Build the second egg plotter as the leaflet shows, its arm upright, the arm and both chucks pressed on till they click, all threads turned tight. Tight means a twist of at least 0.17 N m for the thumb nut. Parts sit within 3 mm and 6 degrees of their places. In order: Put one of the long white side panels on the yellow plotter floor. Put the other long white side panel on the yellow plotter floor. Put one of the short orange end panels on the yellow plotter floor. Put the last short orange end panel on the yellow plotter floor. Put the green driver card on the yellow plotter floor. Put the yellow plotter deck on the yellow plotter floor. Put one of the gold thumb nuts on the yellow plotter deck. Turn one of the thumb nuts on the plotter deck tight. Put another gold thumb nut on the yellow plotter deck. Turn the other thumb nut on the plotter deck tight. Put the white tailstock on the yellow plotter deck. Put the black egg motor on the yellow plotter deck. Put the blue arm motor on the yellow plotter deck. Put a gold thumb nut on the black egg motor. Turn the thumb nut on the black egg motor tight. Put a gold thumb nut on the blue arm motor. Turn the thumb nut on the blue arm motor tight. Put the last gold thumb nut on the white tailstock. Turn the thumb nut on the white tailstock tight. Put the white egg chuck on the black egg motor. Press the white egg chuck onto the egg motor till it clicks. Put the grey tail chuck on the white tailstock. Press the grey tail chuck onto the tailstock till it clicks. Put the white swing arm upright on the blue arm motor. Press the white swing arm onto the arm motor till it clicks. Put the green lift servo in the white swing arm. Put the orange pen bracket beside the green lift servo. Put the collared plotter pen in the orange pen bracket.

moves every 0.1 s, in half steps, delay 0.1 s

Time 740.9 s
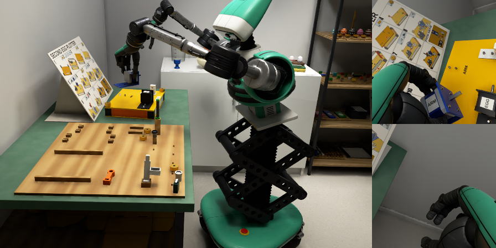C523 R452586708500600500402500517026t515526624i524568625m507567625r490540566l478539559e534580749 L450591593501600500560500420036t515479624i524428626m506428625r490457556l478458551e532563527

L485516578500548500500t504465487m500517494e446518569
L485514574501548502500e449516575
L490520566500550500500e455518578
L493522560500550500500
L493532551500548500500
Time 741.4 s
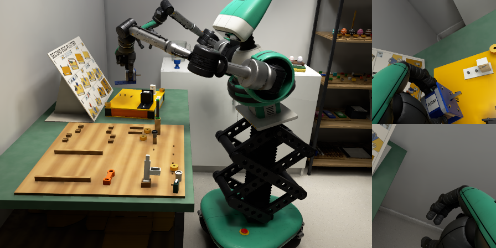C523 R452586708500600500402500517026t515526624i524568625m507567625r490540566l478539559e534580749 L446596611501600500520499402036t515479624i524428626m506428625r490457556l478458551e519567545

L494540544502544499500
L496550531500536500500
L498550522501524502500
L501540511499512503500
L500524504
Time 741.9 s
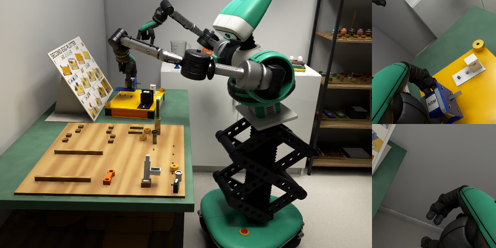C523 R452586708500600500402500517026t515526624i524568625m507567625r490540566l478539559e534580749 L445607620501600500489500401036t515479624i524428626m506428625r490457556l478458551e512574561

L501508502500502500500
L501502502
hold
hold
hold
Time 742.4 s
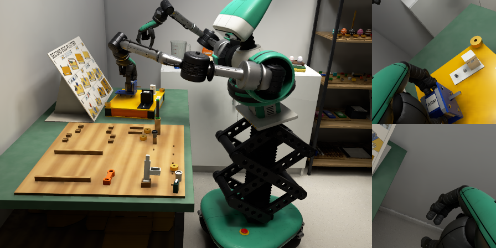C523 R452586708500600500402500517026t515526624i524568625m507567625r490540566l478539559e534580749 L445610621501600500488500401036t515479624i524428626m506428625r490457556l478458551e512576562

L504498498500498500500
L504502498500496500500
L504506498
L502506499
L502506499
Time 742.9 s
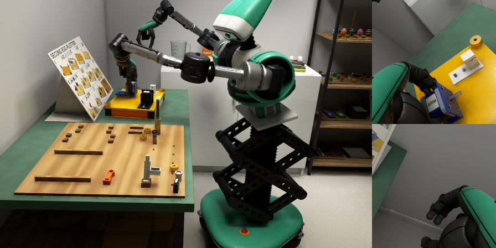C523 R452586708500600500402500517026t515526624i524568625m507567625r490540566l478539559e534580749 L445611620501600500489500401036t515479624i524428626m506428625r490457556l478458551e512576560

L502504499
hold
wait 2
L501500502
L501504502
L500506500
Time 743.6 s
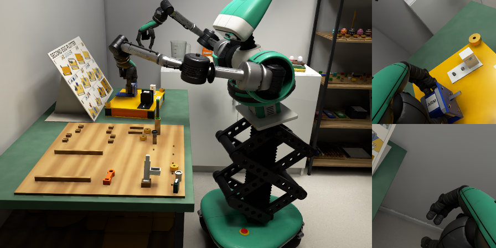C523 R452586708500600500402500517026t515526624i524568625m507567625r490540566l478539559e534580749 L445612620501600500489500401036t515479624i524428626m506428625r490457556l478458551e512577560

L502504499
L502502499
hold
hold
L501500502502500499500t502481496i498510498m500509498
